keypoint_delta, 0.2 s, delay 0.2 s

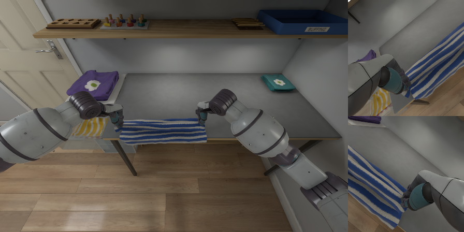R 158 606 493, 1 100 -9, -15 9 99, 0, tips 23 48 155, 30 59 154, 10 59 154. L -299 596 463, -1 100 -10, -15 -10 -98, 0, tips 17 -51 153, 29 -58 153, 3 -61 155. Base. Head 0 49. Camera 1492, 0 75 66, 100 0 0

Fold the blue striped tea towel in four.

R500505493501499493499501502t504543479i498476488m497489493 L500507494500500498500500498t509460480i499523488m504512493 B500500500 E500500
